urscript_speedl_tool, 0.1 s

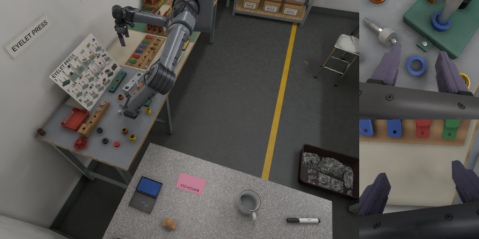R -427 984 1371, 0 100 0, -12 0 -99, 94. L -307 1065 824, -12 71 70, 99 0 16, 54. Base. Camera 1919, -3 83 56, 100 4 0

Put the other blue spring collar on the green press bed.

speedl(in_tool([0.000, 0.000, 0.000, 0.00, 0.00, 0.00]), a=5) # right
rq_move(0) # right
speedl(in_tool([-0.065, 0.004, 0.068, 0.00, 0.00, 0.00]), a=5) # left
rq_move(109) # left
set_base([0.000, 0.000, 0.00])
